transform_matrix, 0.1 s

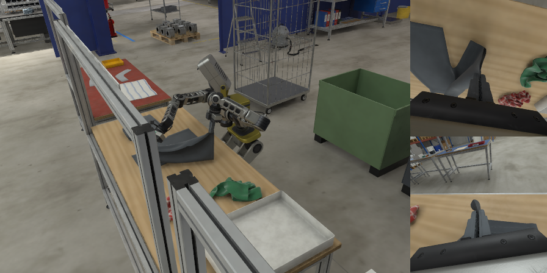R 688 137 934, 85 29 -44, 33 -94 1, 5. L 318 298 1011, 26 -1 -97, 4 100 0, 4. Base. Camera 1087 1807 1977, -37 -77 -51, -88 47 -6
right matrix: 0.416 0.331 0.847 0.688 0.156 -0.944 0.292 0.137 0.896 0.010 -0.444 0.934; gripper: 0.005
left matrix: -0.965 0.039 0.259 0.318 0.038 0.999 -0.011 0.298 -0.259 0.000 -0.966 1.011; gripper: 0.004
base: 0.000 0.000 0.000

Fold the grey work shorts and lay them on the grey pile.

right matrix: 0.411 0.364 0.836 0.679 0.170 -0.931 0.322 0.159 0.896 0.010 -0.445 0.934; gripper: 0.000
left matrix: -0.968 0.013 0.252 0.303 0.014 1.000 0.001 0.308 -0.252 0.005 -0.968 1.011; gripper: 0.006
base: 0.004 0.000 -0.025
